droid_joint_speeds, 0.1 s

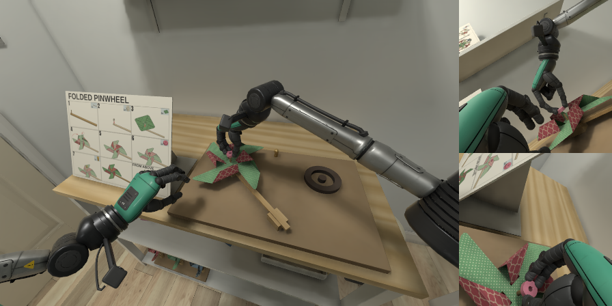R joints 91 1 -70 65 71 -64 -2, 591 167 100, -1 1 -100, 48 88 1, 15, tips 15 31 124, 24 61 126, 6 61 126, -10 42 56, -22 42 51. L joints 78 111 -108 144 -88 -36 151, 425 249 103, 74 -30 -61, -56 23 -79, 30, tips 15 -24 124, 24 -69 125, 6 -69 125, -10 -40 66, -21 -39 59. Torso joints 151. Base. Head 17 26. Camera 198 27 439, 72 26 -64, 28 -96 -7

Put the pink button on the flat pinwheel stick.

[-0.09, 0.00, -0.04, -0.01, -0.06, 0.08, -0.01, 0.99, 0.000, 0.000, 0.000, 0.000, 0.000, 0.000, 0.000, 0.000, 0.000, 0.000, 0.000, 0.000, 0.000, 0.000, 0.000, 0.00, 0.00, 0.00, 0.00, 0.00, 0.00, 0.00, 0.69, 0.000, 0.000, 0.000, 0.000, 0.000, 0.000, 0.000, 0.000, 0.000, 0.000, 0.000, 0.000, 0.000, 0.000, 0.000, 0.000, 0.000, 0.000, 0.00, 0.00, 0.00]
